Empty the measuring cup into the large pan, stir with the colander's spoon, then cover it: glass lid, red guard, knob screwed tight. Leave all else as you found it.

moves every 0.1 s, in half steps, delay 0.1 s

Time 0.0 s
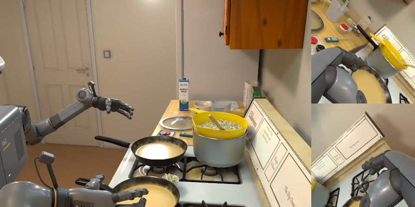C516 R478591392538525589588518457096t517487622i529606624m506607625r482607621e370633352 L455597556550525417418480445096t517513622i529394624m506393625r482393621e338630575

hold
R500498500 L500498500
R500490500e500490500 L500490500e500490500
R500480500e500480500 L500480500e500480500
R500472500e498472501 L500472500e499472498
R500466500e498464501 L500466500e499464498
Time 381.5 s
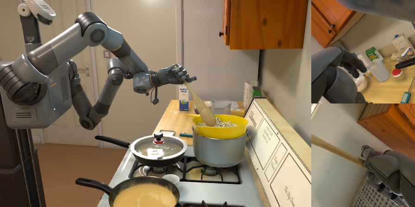C516 R531548515555488417575462555000t557600577i525544557m506543553r486542548e447502488 L494576583542588523424548456065t517494624i527413624m506412625r487460567e410616590

hold
hold
hold
hold
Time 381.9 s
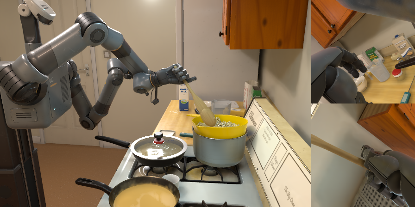C516 R531548515555488417575462555000t557600577i525544557m506543553r486542548e447502488 L494576583542588523424548456065t517494624i527413624m506412625r487460567e410616590

hold
hold
hold
hold
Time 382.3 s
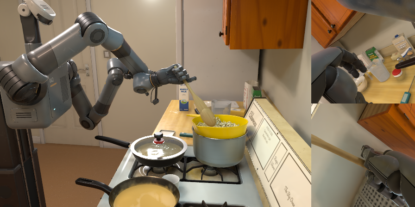C516 R531548515555488417575462555000t557600577i525544557m506543553r486542548e447502488 L494576583542588523424548456065t517494624i527413624m506412625r487460567e410616590

hold
hold
hold
hold
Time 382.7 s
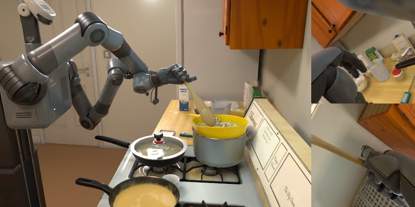C516 R531548515555488417575462555000t557600577i525544557m506543553r486542548e447502488 L494576583542588523424548456065t517494624i527413624m506412625r487460567e410616590

hold
R505500490507500502500
R513500478514500504500
R521502460524498506500
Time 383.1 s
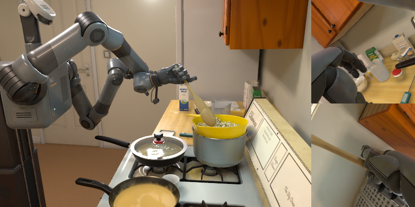C516 R532548513555492417575461553000t557600577i525544557m506543553r486542548e447501487 L494576583542588523424548456065t517494624i527413624m506412625r487460567e410616590

R529506445535498507500
R537512433546498510500
R542520426550498512500
R542532426553498512500i500501500m500501501r500501501
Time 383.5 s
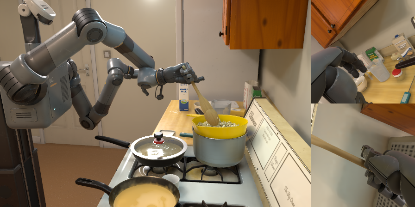C516 R539551501556519419577452542000t557600577i525544557m506543553r486542548e449500475 L494576583542588523424548456065t517494624i527413624m506412625r487460567e410616590

R543542431555496511500
R543552436553496512500
R541562441553498512500r500501501
R539574448555498511500
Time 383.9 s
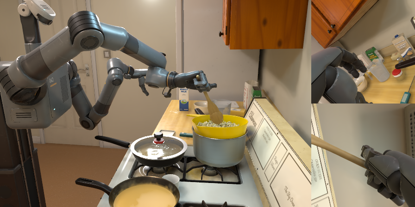C516 R549562486554554436581445522000t557600577i525544558m506543553r486542549e451503456 L494575583542588523424548456065t517494624i527413624m506412625r487460567e410616590

R539580456552496511500
R534578466545496509500i500502498m500503499r500501496
R525576473539498506500
R514566483532498504500
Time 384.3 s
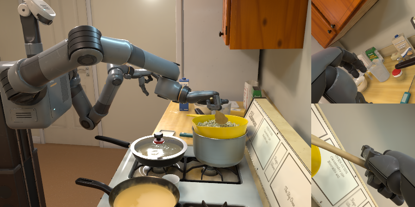C516 R557580478551577461584446504000t557600577i525545557m506544553r486542549e453512444 L494575582542588523424548456065t517494624i527413624m506412625r487460567e410616590

R507556486524498500500
R501546492516500497500m500502500
R496540493510500496500
R496532495507498496500
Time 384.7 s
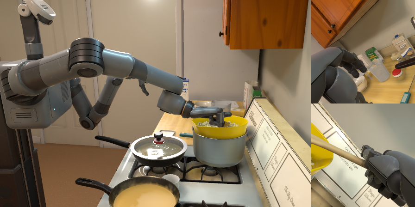C516 R558593475551582474584446495000t557600577i525545557m506543553r486542547e454520440 L494575582542588523424548456065t517494624i527413624m506412625r487460567e410616590

R497526497506500498500t501499501i500501500m500501501r500501502
R499520498t504498501
R500514500t507497502m500501500r500501501
R500510500500500500500t509496502m500501500r500501501
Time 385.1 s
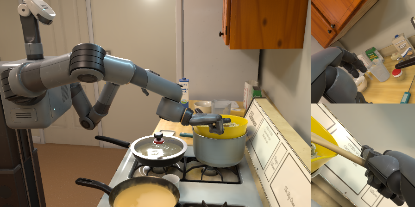C516 R558598475553582477583445493000t558599578i525545557m506543553r486542549e455524439 L494575582542588523424548456065t517494624i527413624m506412625r487460567e410616590

R499506498i500502499m500503499r500501498
Rr500502497
hold
R500502500
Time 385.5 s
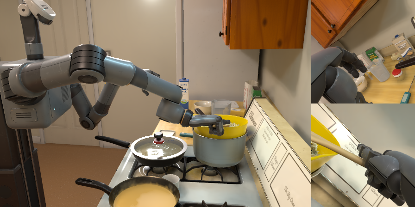C516 R558599475553582478583445493000t565596579i525545557m506544553r486542548e455524438 L494575583542588523424548456065t517494624i527413624m506412625r487460567e410616590

hold
hold
hold
hold
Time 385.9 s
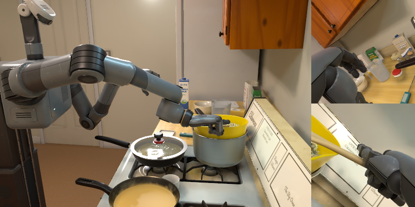C516 R558599475553582478583445493000t565596579i525545557m506544553r486542548e455524438 L494575583542588523424548456065t517494624i527413624m506412625r487460567e410616590

hold
hold
hold
hold
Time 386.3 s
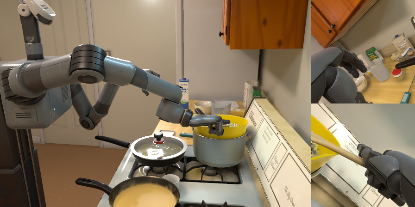C516 R558599475553582478583445493000t565596579i525545557m506544553r486542548e455524438 L494575583542588523424548456065t517494624i527413624m506412625r487460567e410616590

hold
hold
hold
hold
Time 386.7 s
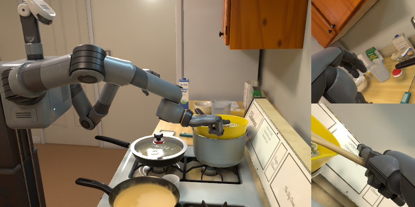C516 R558599475553582478583445493000t565596579i525545557m506544553r486542548e455524438 L494575583542588523424548456065t517494624i527413624m506412625r487460567e410616590

hold
hold
hold
hold
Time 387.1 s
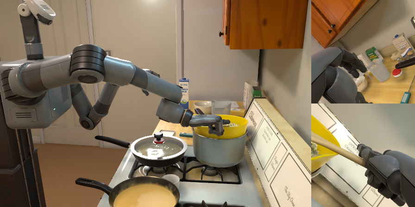C516 R558599475553582478583445493000t565596579i525545557m506544553r486542548e455524439 L494575583542588523424548456065t517494624i527413624m506412625r487460567e410616590

hold
hold
hold
hold
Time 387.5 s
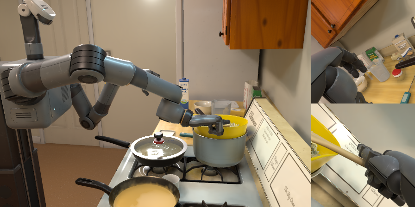C516 R558599475553582478583445493000t565596579i525545557m506544553r486542548e455524439 L494575583542588523424548456065t517494624i527413624m506412625r487460567e410616590

hold
hold
hold
Ri500501497m500502498r500501498
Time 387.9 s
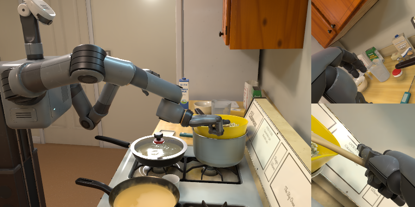C516 R558599475553582478583445493000t565596579i525545557m506544553r486542548e455524439 L494575583542588523424548456065t517494624i527413624m506412625r487460567e410616590

Ri500499507m500498509r500497508
Ri500507530m500505534r501501532
Ri501528544m500530554r499523552
Ri503540539m500542547r497541548
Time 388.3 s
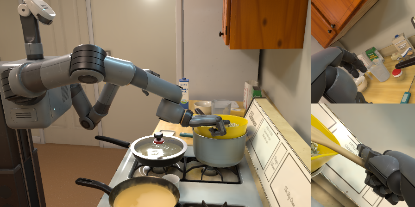C516 R558599475553582478583445493000t566596579i525545575m506542574r487538567e455525439 L494575583542588523424548456065t517494624i527413624m506412625r487460567e410616590

Rt501499500i502532519r497537527
Ri501515505r498520508
Rm500507501r499507501
hold
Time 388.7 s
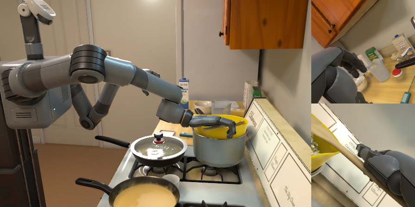C516 R558599475553582477583445493000t567595579i527581605m506582610r484577605e455525439 L494575583542588523424548456065t517494624i527413624m506412625r487460567e410616590

hold
hold
hold
hold
